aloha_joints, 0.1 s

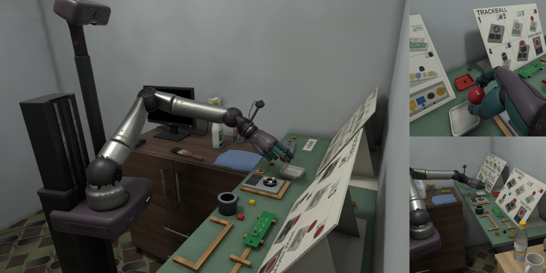R joints -81 58 -78 90 11 29 107, 646 224 92, 68 20 -71, 41 -90 14, 37, tips 15 20 124, 24 72 125, 6 73 125, -10 41 57, -21 41 52. Torso joints 542. Base. Camera 630 -694 501, -27 90 -34, 96 27 -6
[-1.416, 1.011, -1.359, 1.577, 0.192, 0.500, 1.863, 0.39, 0.015, 0.020, 0.124, 0.024, 0.072, 0.125, 0.006, 0.073, 0.125, -0.010, 0.041, 0.057, -0.021, 0.041, 0.052, 0.542, 0.000, 0.000, 0.000]

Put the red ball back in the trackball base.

[-1.512, 1.070, -1.472, 1.729, 0.207, 0.516, 1.972, 0.23, 0.016, 0.031, 0.123, 0.023, 0.066, 0.125, 0.006, 0.066, 0.123, -0.010, 0.041, 0.057, -0.021, 0.041, 0.051, 0.542, 0.000, 0.000, 0.000]
